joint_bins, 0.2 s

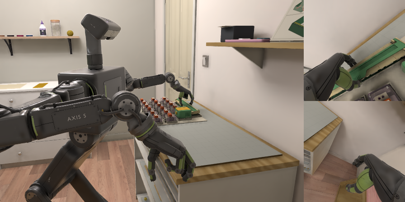R joints 93 89 -84 119 87 -61 11, 420 -357 1001, 0 -1 -100, 94 35 0, 67, tips 14 6 125, 24 88 126, 7 88 125, -10 41 66, -21 39 59. L joints 128 118 -115 91 68 -59 7, 302 692 915, 5 3 -100, -86 -51 -6, 50, tips 15 -17 124, 24 -81 125, 6 -82 125, -10 -43 55, -22 -42 50. Torso joints 394. Base. Camera 541 -893 1339, -28 93 -24, 96 29 -1

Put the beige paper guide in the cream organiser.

128 128 128 128 128 128 128 177 128 128 128 128 128 128 128 128 128 128 128 128 128 128 128 128 128 125 125 131 130 126 93 128 128 128 128 128 128 128 128 128 128 128 128 128 128 128 128 128 128 128
